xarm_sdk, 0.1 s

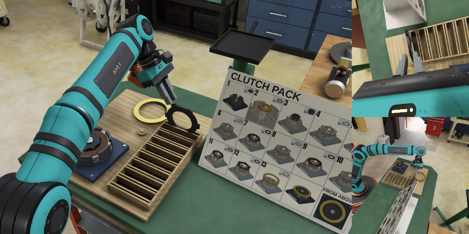R 856 170 1042, 4 -50 -87, -100 -8 0, 16. Base. Camera 239 -284 1629, 62 44 -65, 57 -82 -1
arm.set_servo_cartesian([855.5, 170.3, 1042.0, 179.8, -30.1, -85.2])
arm.set_gripper_position(121)
base.move(0.0, 0.0, 0.0)

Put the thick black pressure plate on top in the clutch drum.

arm.set_servo_cartesian([855.9, 160.8, 1025.6, 179.8, -30.1, -85.1])
base.move(-0.1, 0.0, 0.0)
